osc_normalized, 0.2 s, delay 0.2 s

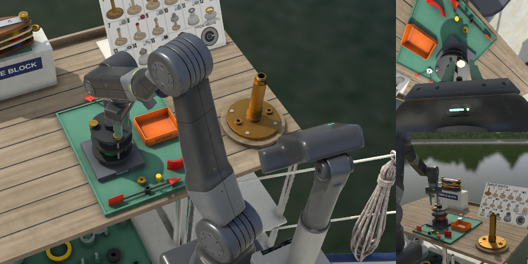R 511 80 202, 0 0 -100, -68 73 0, 34. Base. Camera -601 515 1580, 56 -34 -76, -46 -89 6

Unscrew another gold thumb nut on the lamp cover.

[0.001, -0.002, -0.081, 0.000, -0.011, -0.008, 0.39, 0.000, 0.000, 0.000]
